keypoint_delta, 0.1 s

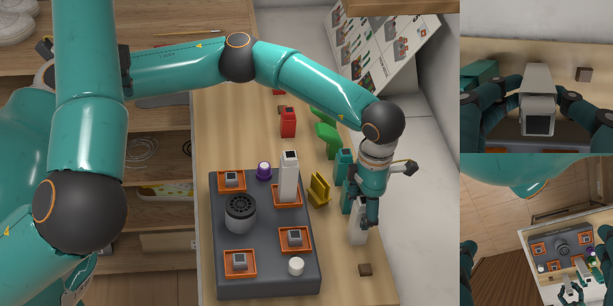R -181 629 699, 0 100 0, 14 0 99, 126, tips 0 -75 146, 12 74 147, -12 74 147. L 249 940 775, 0 100 0, 7 0 -100, 28, tips 0 24 146, 12 -22 147, -12 -21 147. Base. Camera 1030, 0 71 71, 100 0 0

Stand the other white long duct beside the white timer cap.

R500500500 L500498500499499516501499484t500477491i500516494m500518494
